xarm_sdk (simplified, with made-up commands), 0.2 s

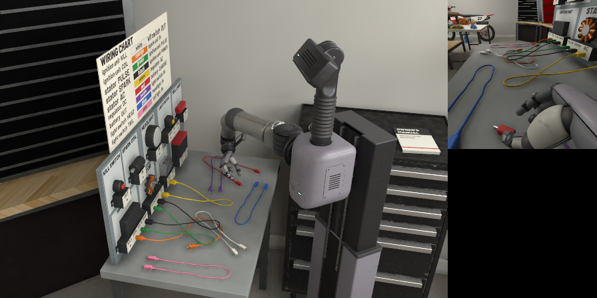R 112 -488 39, -28 68 -68, 93 38 0, 16, tips 12 19 104, 13 59 105, 6 36 62, -8 34 56. Base. Camera 836 1043 1122, -35 -80 -49, -91 40 -1
arm.set_servo_cartesian([112.1, -487.6, 39.2, 179.9, -46.9, 112.3])
arm.set_gripper_position(170)
arm.move_thumb(12.3, 19.0, 104.5)
arm.move_index(12.9, 59.3, 105.3)
arm.move_middle(5.6, 36.1, 62.5)
arm.move_ring(-8.3, 33.8, 55.5)
base.move(0.0, 0.0, 0.0)

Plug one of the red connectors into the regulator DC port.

arm.set_servo_cartesian([107.8, -479.3, 19.1, 180.0, -47.0, 112.3])
arm.set_gripper_position(169)
arm.move_thumb(12.0, 19.1, 104.2)
arm.move_index(12.8, 59.1, 105.3)
arm.move_middle(5.2, 36.2, 62.0)
arm.move_ring(-8.3, 34.0, 55.1)
